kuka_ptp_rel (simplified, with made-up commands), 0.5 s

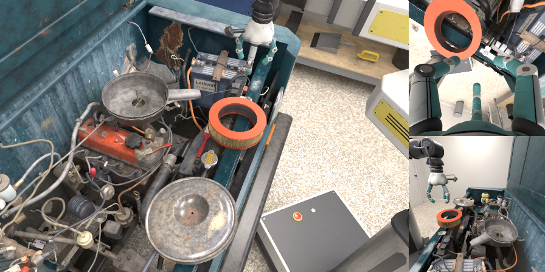R joints -42 46 46 0 -89 82, 445 359 1113, 1 1 -100, 77 -64 0, 70, tips 0 -43 147, 37 21 146, -37 21 146. Torso joints 879. Camera -234 837 1718, 57 -28 -77, -38 -92 6

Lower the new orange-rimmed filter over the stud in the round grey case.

GRIP(70.8)
SET_torso({t1 -50.0})
